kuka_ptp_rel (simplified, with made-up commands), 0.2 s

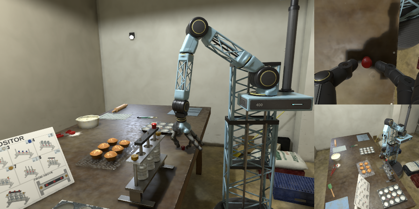R joints 88 49 8 124 -51 18 -104, 98 -491 33, -15 4 -99, 32 95 0, 38, tips 0 -32 176, 30 122 159, 0 29 178, -30 122 159. Torso joints 719. Base. Camera 1363 -534 566, -98 -9 -20, -9 100 -3

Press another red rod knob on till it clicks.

PTP_REL {A1 4.13, A2 -0.53, A3 1.60, A4 1.51, A5 -0.28, A6 -4.57, A7 -1.89}
